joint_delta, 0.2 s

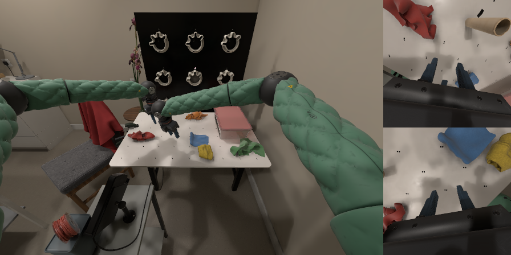R joints 97 7 -110 88 -97 82 117, 798 134 98, 20 -23 -95, -59 -81 7, 45. L joints 99 42 -109 88 -78 70 82, 884 242 145, 2 -14 -99, 64 -76 13, 44. Torso joints 643. Base. Head 2 36. Camera 154 7 637, 80 3 -60, 4 -100 0

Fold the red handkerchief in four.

R491495517481528501568500 L507528490508488507548500 B500500500 E500500
